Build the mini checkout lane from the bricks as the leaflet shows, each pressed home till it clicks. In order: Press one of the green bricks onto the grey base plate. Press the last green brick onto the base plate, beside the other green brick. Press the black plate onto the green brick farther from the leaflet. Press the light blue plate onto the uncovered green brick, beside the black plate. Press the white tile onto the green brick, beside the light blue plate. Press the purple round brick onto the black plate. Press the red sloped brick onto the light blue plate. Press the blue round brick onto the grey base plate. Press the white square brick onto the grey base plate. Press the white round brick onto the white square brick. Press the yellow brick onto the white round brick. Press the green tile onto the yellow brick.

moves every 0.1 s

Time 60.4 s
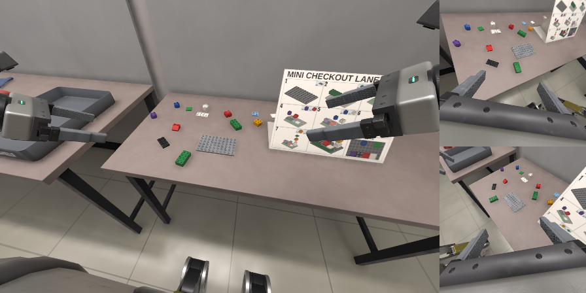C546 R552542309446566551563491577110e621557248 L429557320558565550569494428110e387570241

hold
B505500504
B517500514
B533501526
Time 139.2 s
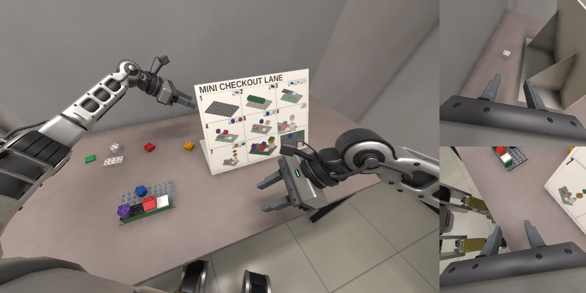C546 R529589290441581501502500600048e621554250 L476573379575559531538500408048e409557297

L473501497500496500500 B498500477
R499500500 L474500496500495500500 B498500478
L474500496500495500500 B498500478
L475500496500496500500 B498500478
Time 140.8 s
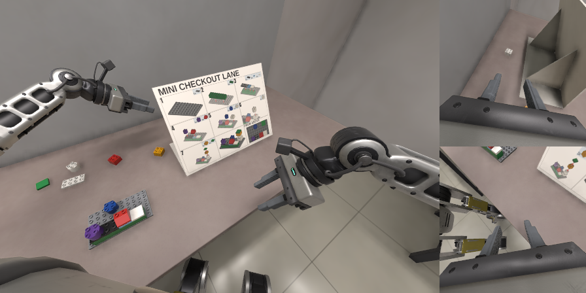C546 R527589290441581500500500600048e620555252 L439573371566559547559500419048e387551275

R498500500500499500500 L491500497500498500500 B500500494
R498500500 L493500497 B500500496
R498500501500499500500 L494501498500499500500
R498500501 L494500498
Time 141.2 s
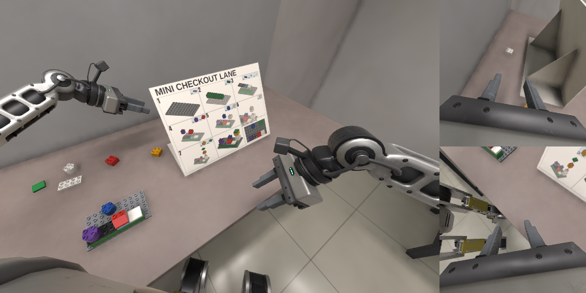C546 R526589291441581499499500600048e619555253 L435573370564559549561500420048e384549272

L496500498
R499500500
hold
R500500500
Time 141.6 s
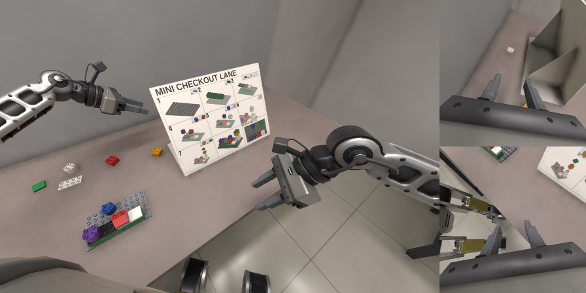C546 R526589291441581499499500600048e619555254 L434573369564559549561500420048e384549272

hold
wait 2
B501500498
B503500494
B505500490
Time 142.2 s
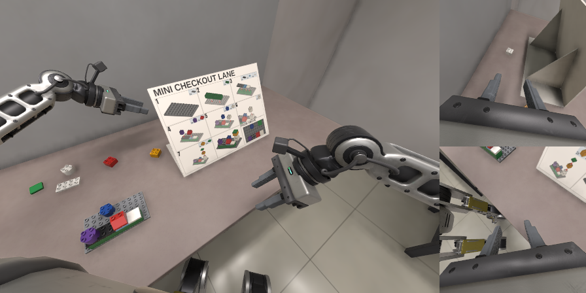C546 R526589291441581499499500600048e619555254 L434573369564559549561500420048e384549271

B507500488
B507500488
B505500490
B502500494
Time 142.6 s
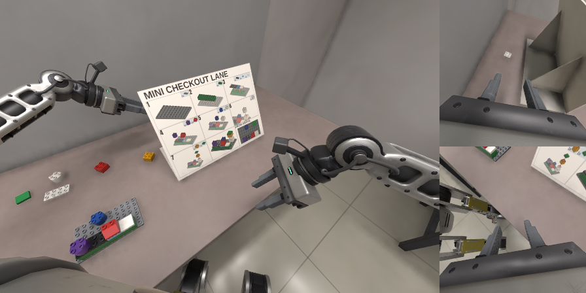C546 R526589291441581499499500600048e619555254 L434573369564559549561500420048e384549271

hold
hold
hold
hold
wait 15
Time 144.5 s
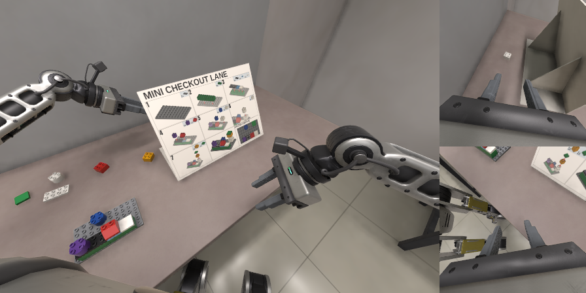C546 R526589291441581499499500600048e619555253 L434573369564559549561500420048e384549272

R500495500 L494498497500499500500
R500490500 L487495494500497500500
R500483500 L474491489500495500500
R500478500 L463489484500493500500
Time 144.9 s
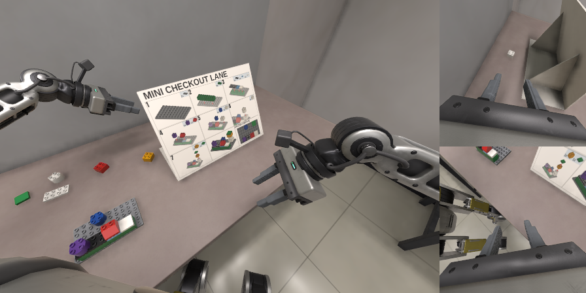C546 R526582291441581499499500600048e619553255 L423570364560559554566500425048e379539264

R500476500 L456489480500491500500
R500475500 L454490478500491500500e490432470
R500475500 L452492479500490500500e498441474
R499477500 L449495479500489499500e502457475
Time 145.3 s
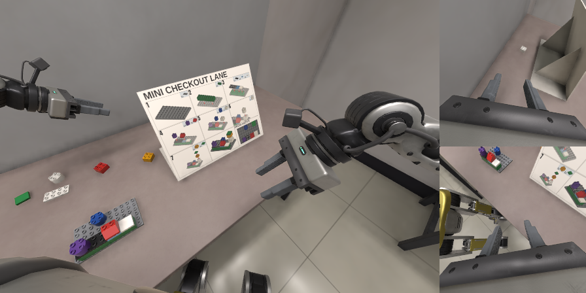C546 R526572291441581499499500600048e619549257 L405567356553559561576500435048e376518254

R499482500 L450500478500490499500e502474477
R500488500 L450501478500490500500
R500494500 L454504479500491500500
L459507481500492500500
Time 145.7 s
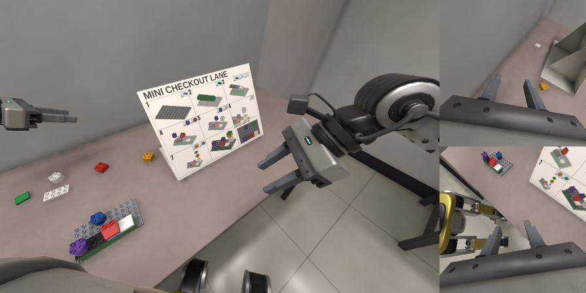C546 R526568290441581499499500600048e619547259 L383568347543558569585500447048e377510245

L470507487500494500500
L482505492500496500500
L492503496
L498501499
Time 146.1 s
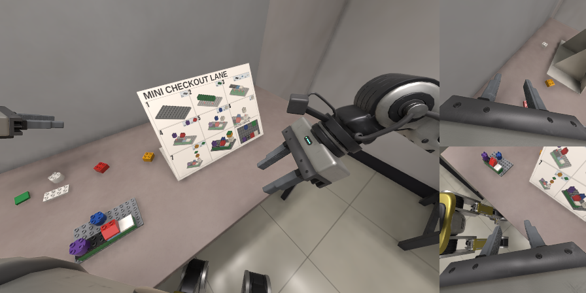C546 R526568291441581499499500600048e619547259 L376570343540558571587500451048e377510242

hold
hold
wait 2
R500502500 L500502500
R500508500e500507500 L500508500e500508500
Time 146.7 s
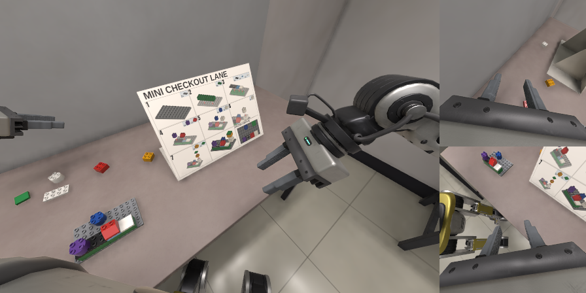C546 R526568291441581499499500600048e619547259 L376570343540558571587500451048e377510242

R500516500e500515500 L500516500e500516500
R500522500e500521499 L500522500e500521501
R500524500e500522498 L500525500e500522501
R500522500e500520499 L500522500e500521501
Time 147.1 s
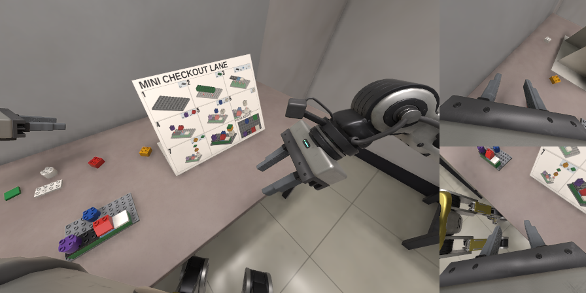C546 R526570291441581499499500600048e619547259 L376572343540558571587500451048e377510242

R500519500e500519500 L500519500e500519500
R500518500e500519500 L500518500e500518500
R500518500e500518500 L500518500e500518500
R500517500e500517501 L500517500e500518500
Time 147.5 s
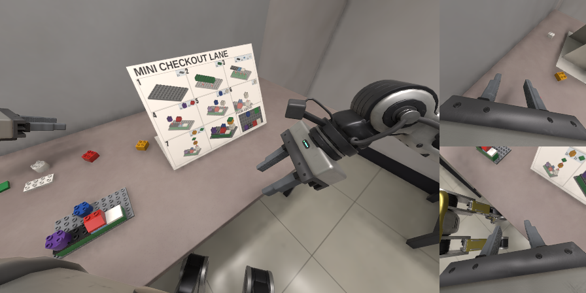C546 R526570291441581499499500600048e619547259 L376572344540558571587500451048e377510242

R500512500e500516502 L500512500e501516498
hold
hold
hold
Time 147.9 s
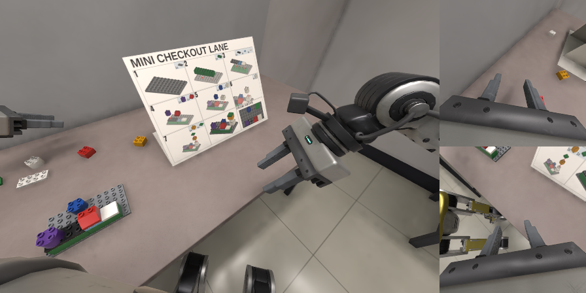C546 R526567291441581499499500600048e619547259 L376569343540558571587500451048e377510242

hold
hold
B500500498
B498500490
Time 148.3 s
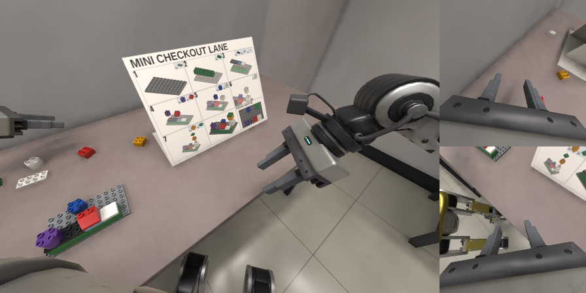C546 R526568291441581499499500600048e619547260 L376570343540558571587500451048e377510241

B496500476
R501500499 L501500500 B494500460
L502500501 B492500448
R501500500 B490501439
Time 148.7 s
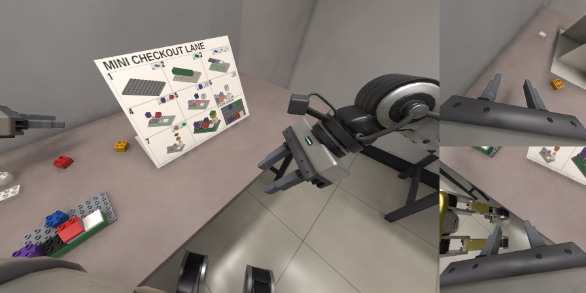C546 R526568290441581499499500600048e618547262 L377570344540558571587500451048e376510240

B489501433
L500500500 B489501430
B489500432
B490500438
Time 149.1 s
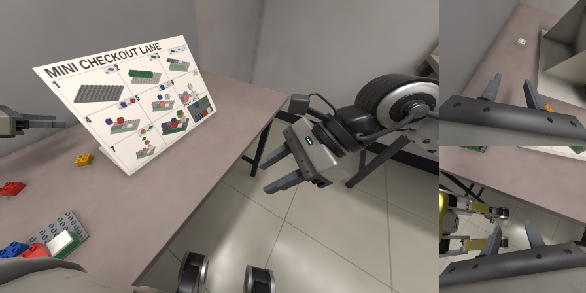C546 R526568290441581499499500600048e618547262 L377570344540558571587500451048e376510240

B491501446
B493501457
B496500471
L499500499 B498500486
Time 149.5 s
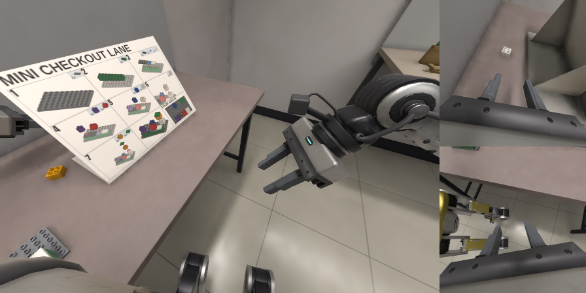C546 R526568290441581499499500600048e619547259 L377570344540558571587500451048e377510242

R499500501 L498500499
hold
hold
hold
hold
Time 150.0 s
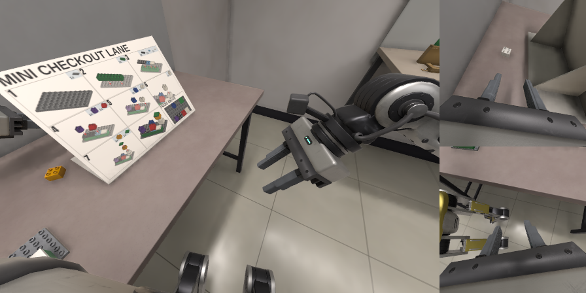C546 R526568291441581499499500600048e619547259 L376570343540558571587500451048e377510242

L501502505499500500500
L504503511498501501500
L507506520497502502500
L509509528496503503500
